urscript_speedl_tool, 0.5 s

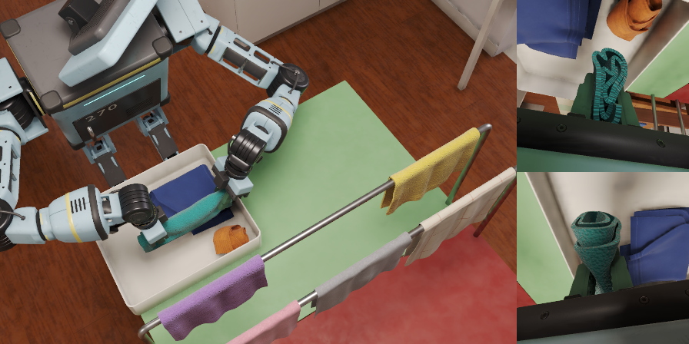R -321 1397 596, 5 100 4, -53 -1 85, 18. L -165 1400 693, -42 87 -27, 54 0 -84, 22. Base. Camera 2372, -4 87 49, 100 4 0

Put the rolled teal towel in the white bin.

speedl(in_tool([0.000, 0.000, 0.000, 0.00, 0.00, 0.00]), a=5) # right
rq_move(222) # right
speedl(in_tool([0.000, 0.000, 0.000, 0.00, 0.00, 0.00]), a=5) # left
rq_move(213) # left
set_base([0.000, -0.019, 0.000])
